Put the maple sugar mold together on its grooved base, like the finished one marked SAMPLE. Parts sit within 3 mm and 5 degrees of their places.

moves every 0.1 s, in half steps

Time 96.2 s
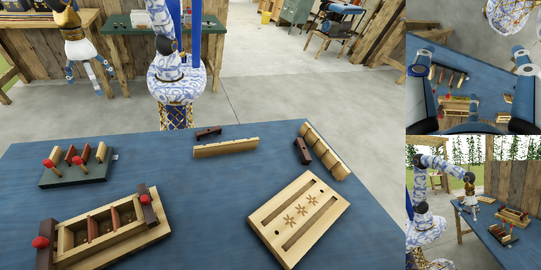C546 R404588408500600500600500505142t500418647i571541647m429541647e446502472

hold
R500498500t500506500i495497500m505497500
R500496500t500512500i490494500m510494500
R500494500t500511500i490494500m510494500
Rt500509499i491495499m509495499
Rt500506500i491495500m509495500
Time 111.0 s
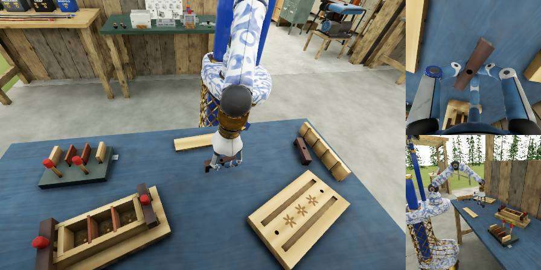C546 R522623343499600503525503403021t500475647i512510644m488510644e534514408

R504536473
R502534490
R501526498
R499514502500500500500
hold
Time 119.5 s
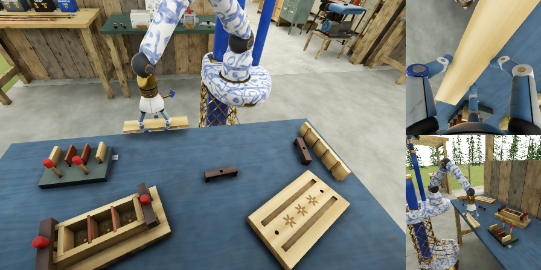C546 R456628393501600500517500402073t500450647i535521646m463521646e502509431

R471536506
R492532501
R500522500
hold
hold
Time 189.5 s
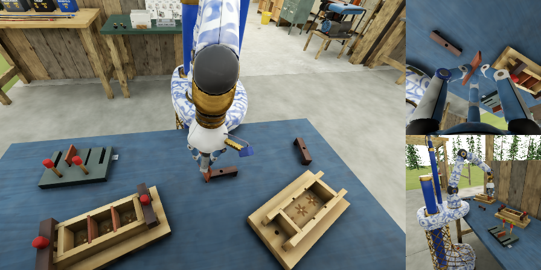C546 R509595323498600500409498458002t500489647i506505645m494506644e511490393

R622500466500492497500
R622500466500492497500
R623500464498492499500
R622500466498490499500i491493494m508493494
R622500466498490499500
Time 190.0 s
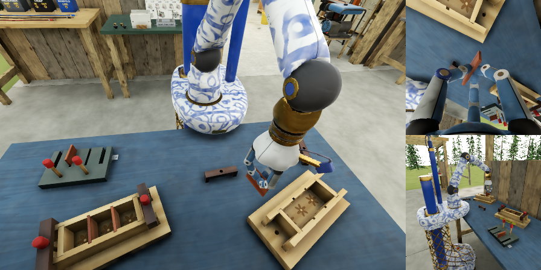C546 R543595313498600500413498450002t500489647i506506645m494506644e523496385

R621500463498492499500e544538458
R619502464498492499500
R605508469498492499500m509493494
R589514474500494497500
R559528483500496497500
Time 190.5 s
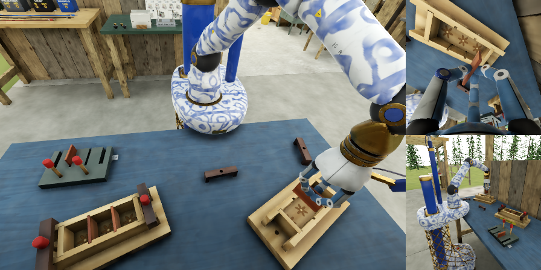C546 R572597305498600500417498445002t500489647i506506645m494506644e537508374

R529540491
R511536495
R501528498
R498516499
hold
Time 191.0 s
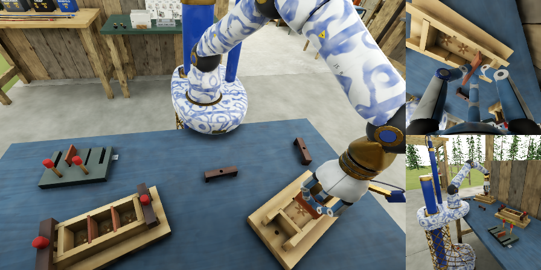C546 R575605304498600499417498444002t500489647i506506645m494506644e540512371

hold
hold
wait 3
R499504502502500497500
R500508503507500493500
R499510502509500491500
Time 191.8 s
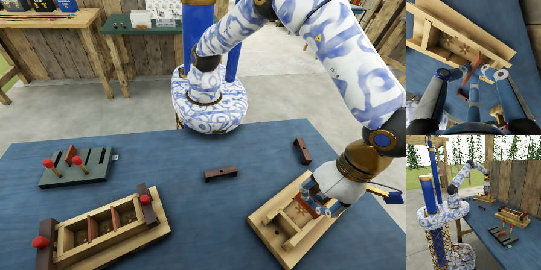C546 R575606304502600503417503444002t500489647i506506645m494506644e539513369

R500512500507500493500
R500512500503500495500
R502512501
R499508502
Ri490492493
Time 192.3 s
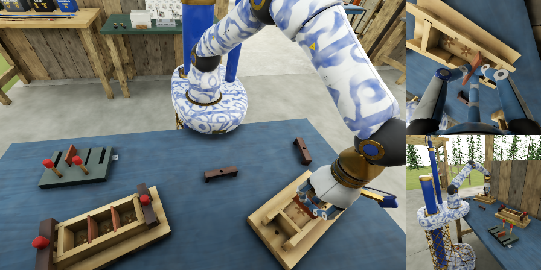C546 R575609304505600505417507444002t500489647i506506645m494506644e538514367

hold
hold
hold
R500512500
R500526500
R500538500
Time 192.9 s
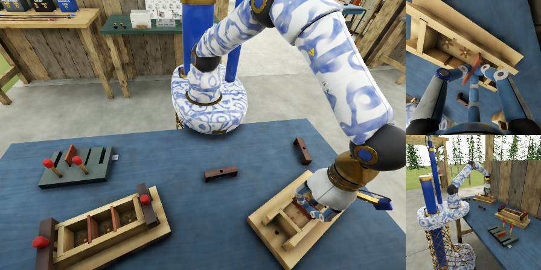C546 R575613304505600505417507445002t500489647i506506645m494506644e538515367

R500544500
R500538500
R499526502
R499512502
hold
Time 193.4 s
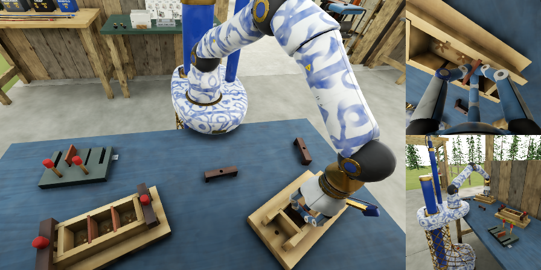C546 R575621305505600505417507444002t500489647i506506645m494506644e539519364

hold
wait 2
R500502500t500506497i495496497m505496497
R500504500t500499500i499500500m501500500
Ri501500500m499500500
Rt500499500i501501500m499501500
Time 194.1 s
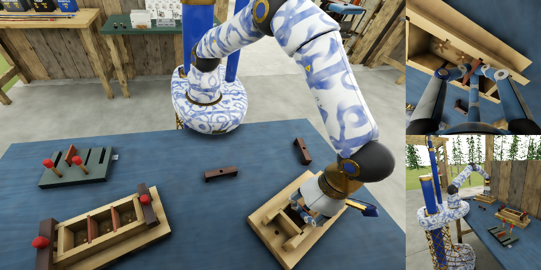C546 R575621305505600505417507444005t500487647i507506645m493506645e539519364

Rt500499500i502501500m498501500
Rt500498500i503501500m498501500
Rt500496500i504502500m498501500
Rt500497500
hold
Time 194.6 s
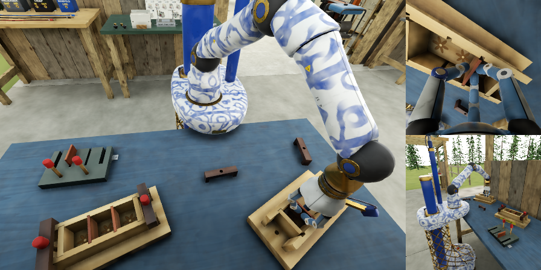C546 R575621305505600505417507444012t500483647i510508645m491508645e539519364

Rm499500500
R500496500t500499499i502501500m497501500
R500484500t500496499i505502501m493502501
R497468500i506502501
R485454504i505501501m494502501
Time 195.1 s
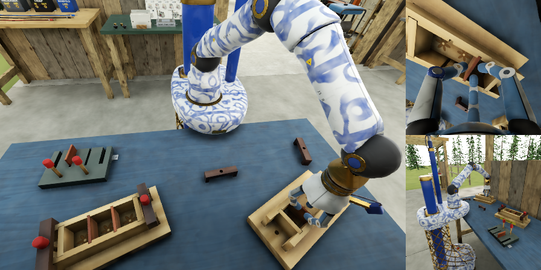C546 R574616305505600505417507444022t500479646i515510646m485509646e539517365

R467444509500502500500
R435446516502504501500i502500501m498501501
R405456524502506501500i501500500
R387468528500508503500t500501500
R380478531500508503500
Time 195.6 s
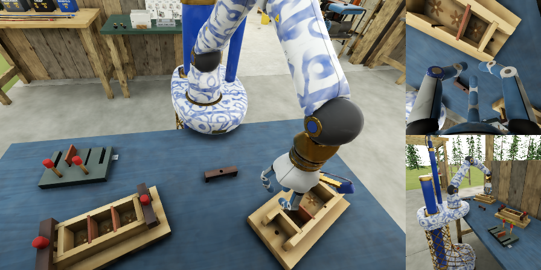C546 R551605311505600504414506449025t500479646i518510646m482511647e528504374

R378486531500508503500
R375490532500508503500
R375494532500506503500
R375498532500508503500
R375500532500508503500
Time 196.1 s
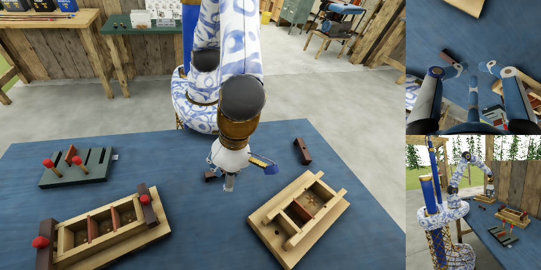C546 R517603320504600503411505456025t500480646i518510646m482511647e514495384

R376500530500508503500
R375500532500508503500
R377500533500508503500
R378498531500508503500
R376498530500508503500
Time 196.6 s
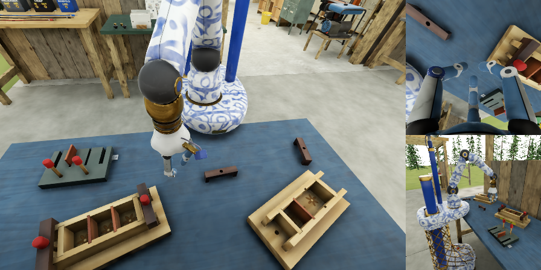C546 R482603329503600502407504462025t500480646i518510646m482511647e503492389

R375500532500508503500
R377500533500508503500
R378500531500508503500
R378500531499508504500
R378500531498508503500
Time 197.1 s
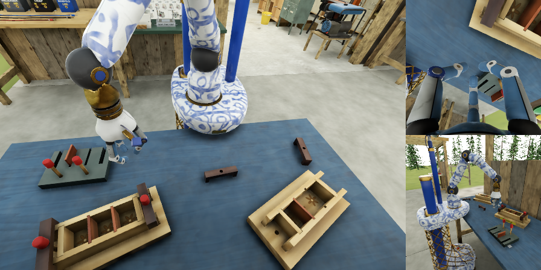C546 R448603338502600502405502470025t500480646i518510646m482511647e492494388

R377500533499508502500
R375500532500508503500
R376500530499508504500
R378502531498508503500
R378506534499508502500
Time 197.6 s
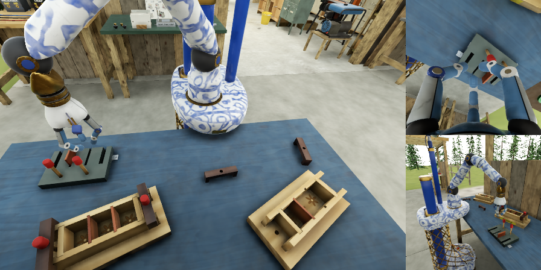C546 R413603348501600501403501477025t500480646i518510646m482511647e476501384

R380516531499508502500
R388530527498506503500
R413546522498506503500
R442556516
R468548507
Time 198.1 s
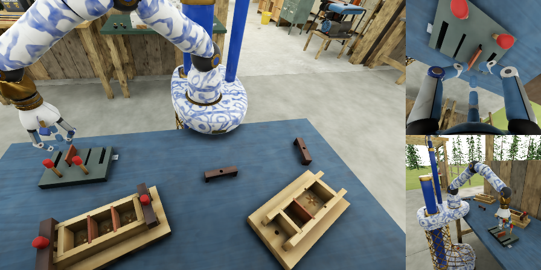C546 R390614354501600500402501482025t500480646i518510646m482511647e458515381

R489536502
R500518500
R501504498
hold
hold
hold
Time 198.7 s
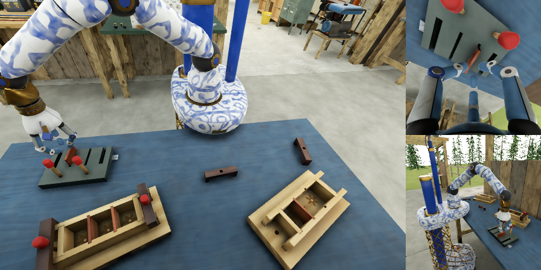C546 R389617354500600500402500482025t500480646i518510646m482511647e456517380

R500508500
R500518500500502500500
R501528498
R503534500
R502528501
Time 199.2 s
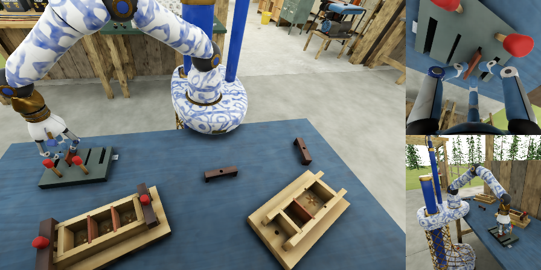C546 R389624354500600500401500483025t500480646i518510646m482511647e454520379

R500518500t500502501i499499501m503498500
R500512500t500504501i497498501m505497500
R500508500t500505500i496498500
Rt500506500i495497500m505497500
Rt500506500i495497500m505497500
